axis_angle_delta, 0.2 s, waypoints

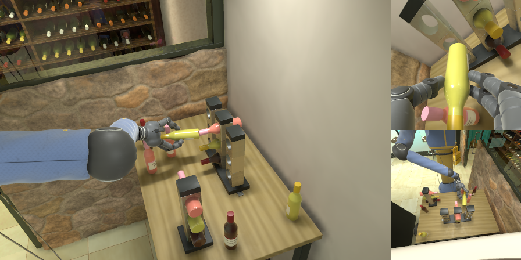R 868 213 177, 81 28 -51, -18 -72 -67, 39, tips 0 -30 176, 15 31 178, -15 32 177. Base. Camera 688 -831 1010, 20 77 -61, 95 -31 -8

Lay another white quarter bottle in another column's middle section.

position: 1.6 0.6 -0.6; rotation: -0.69 -0.22 0.69 9.5; gripper: 2.4; thumb: 0.0 1.9 -0.6; index: 0.0 -1.7 -0.4; middle: 0.0 -1.4 -0.4
base: 0.0 0.0 0.0
